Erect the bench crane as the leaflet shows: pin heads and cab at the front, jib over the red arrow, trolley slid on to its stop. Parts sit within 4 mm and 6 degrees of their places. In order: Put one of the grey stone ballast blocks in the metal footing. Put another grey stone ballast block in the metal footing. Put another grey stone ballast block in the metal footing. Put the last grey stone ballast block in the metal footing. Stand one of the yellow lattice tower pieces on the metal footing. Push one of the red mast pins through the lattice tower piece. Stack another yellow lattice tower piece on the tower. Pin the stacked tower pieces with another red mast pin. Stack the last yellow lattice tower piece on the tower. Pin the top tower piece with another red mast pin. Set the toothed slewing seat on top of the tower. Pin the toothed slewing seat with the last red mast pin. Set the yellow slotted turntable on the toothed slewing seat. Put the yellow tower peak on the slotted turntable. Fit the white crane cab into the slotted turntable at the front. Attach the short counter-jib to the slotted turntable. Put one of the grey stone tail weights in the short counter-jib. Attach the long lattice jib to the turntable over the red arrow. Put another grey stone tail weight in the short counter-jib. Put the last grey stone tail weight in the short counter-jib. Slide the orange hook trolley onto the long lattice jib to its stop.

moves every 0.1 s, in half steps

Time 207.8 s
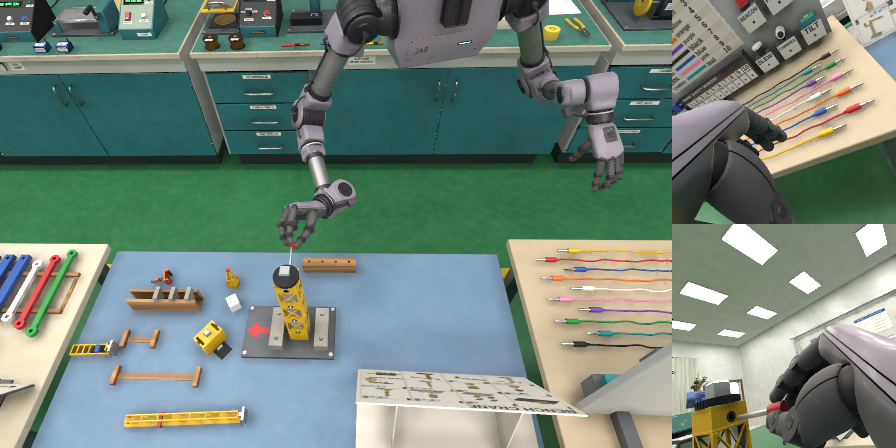C552 R466700391475519405430429504006t515535624i521556625m505555625r488542556l472539551e471699510 L665709450500600500477500597096t515512623i526395624m505394625r484394622l460398603e656698546

R501498496
R501498494498504500500
R500498492498504501500
R501500490498504501500
hold
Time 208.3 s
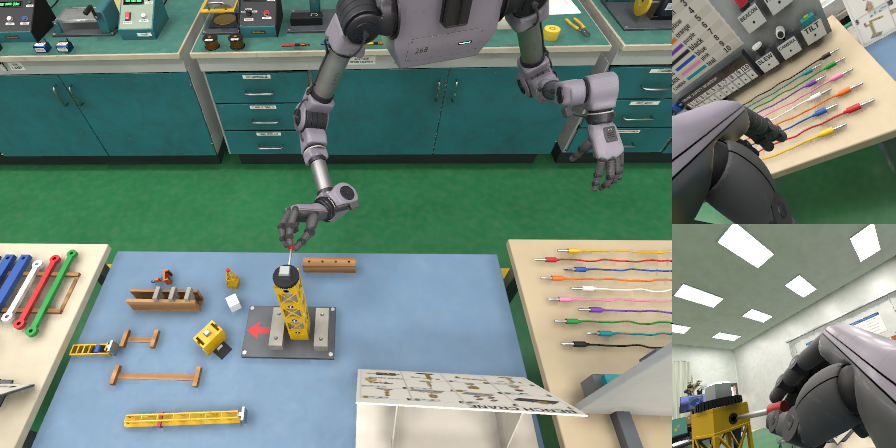C552 R466700389472517406430429508006t515535624i521556625m505555625r488542556l472539551e473700508 L665709450500600500477500597096t515512623i526395624m505394625r484394622l460398603e656698546

R501500496
R499500496
R499500489
R499498487
R499500487
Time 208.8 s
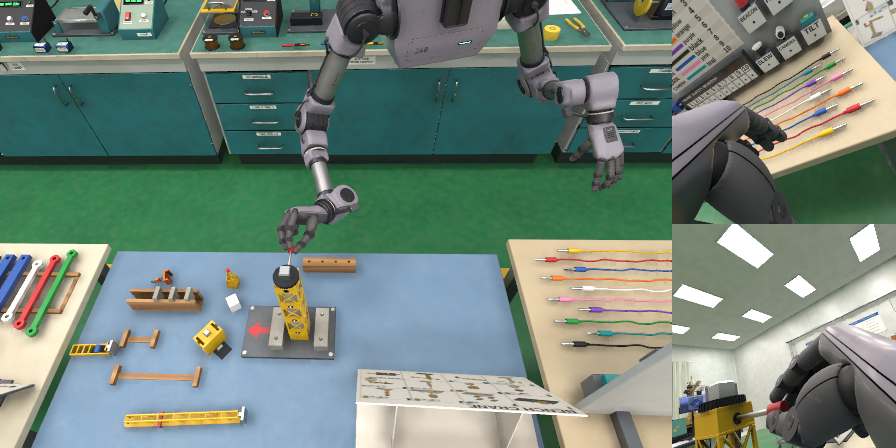C552 R466700387472517406430429508006t515535624i521556625m505555625r488542556l472539551e474701506 L665709450500600500477500597096t515512623i526395624m505394625r484394622l460398603e656698546

R501500490
R501500488
R499500487
R499500487
R499500489
